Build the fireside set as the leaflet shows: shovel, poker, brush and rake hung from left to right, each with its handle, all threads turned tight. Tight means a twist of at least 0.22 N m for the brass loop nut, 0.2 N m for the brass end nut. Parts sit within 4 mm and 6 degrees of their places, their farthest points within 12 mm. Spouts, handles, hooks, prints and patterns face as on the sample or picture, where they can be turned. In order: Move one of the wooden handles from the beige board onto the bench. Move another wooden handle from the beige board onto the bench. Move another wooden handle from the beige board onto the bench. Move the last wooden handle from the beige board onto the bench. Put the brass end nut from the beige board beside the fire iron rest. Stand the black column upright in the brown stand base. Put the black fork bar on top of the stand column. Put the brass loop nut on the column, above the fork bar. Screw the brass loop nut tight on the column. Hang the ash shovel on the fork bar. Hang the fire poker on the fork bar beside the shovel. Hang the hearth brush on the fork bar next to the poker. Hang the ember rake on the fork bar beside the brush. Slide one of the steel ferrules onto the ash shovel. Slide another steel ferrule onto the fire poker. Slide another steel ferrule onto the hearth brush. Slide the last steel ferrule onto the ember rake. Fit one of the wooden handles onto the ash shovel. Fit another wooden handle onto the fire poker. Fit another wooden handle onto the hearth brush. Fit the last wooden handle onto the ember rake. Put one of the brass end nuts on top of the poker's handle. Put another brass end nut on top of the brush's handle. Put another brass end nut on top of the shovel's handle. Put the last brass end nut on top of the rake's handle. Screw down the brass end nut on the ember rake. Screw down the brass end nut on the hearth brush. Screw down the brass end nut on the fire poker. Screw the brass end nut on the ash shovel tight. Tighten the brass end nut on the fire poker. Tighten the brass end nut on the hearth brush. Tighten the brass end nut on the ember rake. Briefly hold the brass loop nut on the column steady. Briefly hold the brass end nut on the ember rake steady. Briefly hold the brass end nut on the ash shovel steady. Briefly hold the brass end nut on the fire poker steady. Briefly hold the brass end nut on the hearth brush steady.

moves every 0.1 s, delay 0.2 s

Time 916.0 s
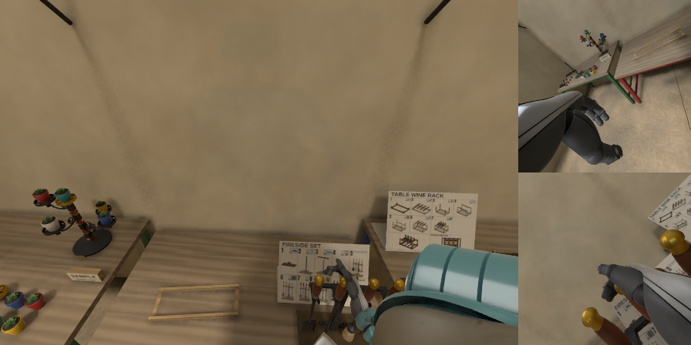C533 R553663353413500550550500587000t552582595i521545589m505551603e596602283 L408682180500600500565500424049t515485624i521421626m504421625e456580127 E459533

Rt496496501i499500495m500500493
Rt499496501i499501495m500501494
Ri500501494m500500498
Ri500501494m500500497
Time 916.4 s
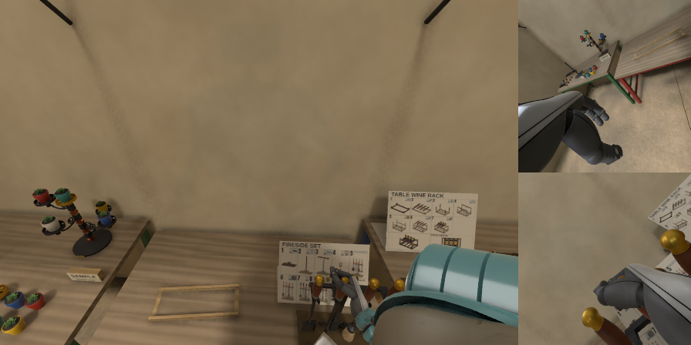C533 R553663353413500550550500587000t534567601i520540570m505539568e596602283 L408682180500600500565500424049t515485624i521421626m504421625e456580127 E459533

Ri500502493m500501497
R501500500500502500500i500502493
R502501504500511500500i501503493
R504501507500520500500i501503493m500502498
